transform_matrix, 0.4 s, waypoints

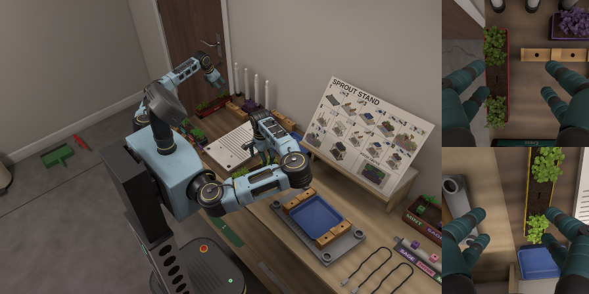R 423 -67 176, 0 0 -100, 15 99 0, 67, tips 19 -41 131, 19 42 131, -19 41 131, -19 -42 131. L 621 492 176, 36 0 -93, 0 -100 0, 68, tips 19 42 131, 19 -42 131, -19 -42 131, -19 42 131. Base. Camera -248 -826 1254, 38 61 -70, 79 -61 -10
right matrix: -0.989 0.147 0.000 0.423 0.147 0.989 -0.004 -0.067 -0.001 -0.004 -1.000 0.176; gripper: 0.067; thumb: 0.019 -0.041 0.131; index: 0.019 0.042 0.131; middle: -0.019 0.041 0.131; ring: -0.019 -0.042 0.131
left matrix: 0.935 -0.004 0.355 0.621 -0.005 -1.000 0.000 0.492 0.355 -0.002 -0.935 0.176; gripper: 0.068; thumb: 0.019 0.042 0.131; index: 0.019 -0.042 0.131; middle: -0.019 -0.042 0.131; ring: -0.019 0.042 0.131
base: 0.000 0.000 0.000

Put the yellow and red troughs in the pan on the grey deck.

right matrix: -0.989 0.147 0.001 0.423 0.147 0.989 -0.003 -0.068 -0.001 -0.003 -1.000 0.176; index: 0.019 0.041 0.131; ring: -0.019 -0.041 0.131
left matrix: 0.935 -0.004 0.355 0.621 -0.005 -1.000 0.002 0.491 0.355 -0.003 -0.935 0.177
base: 0.007 0.044 0.000
